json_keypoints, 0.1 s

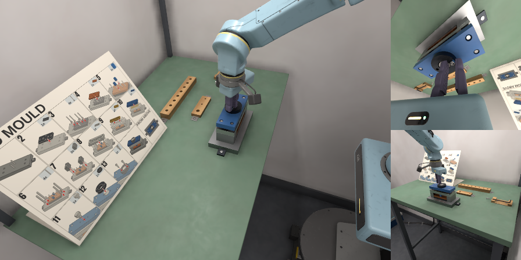R 588 64 124, 1 0 -100, 37 93 0, 14. Camera 440 576 570, 33 -62 -71, -91 -41 -6
{"arm": {"points": [587.5, 64.3, 243.8, 581.8, 48.6, 123.8, 594.5, 80.2, 123.8]}}

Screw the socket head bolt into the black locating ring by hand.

{"arm": {"points": [584.6, 64.3, 243.7, 586.8, 47.7, 123.7, 583.5, 81.6, 123.7]}}
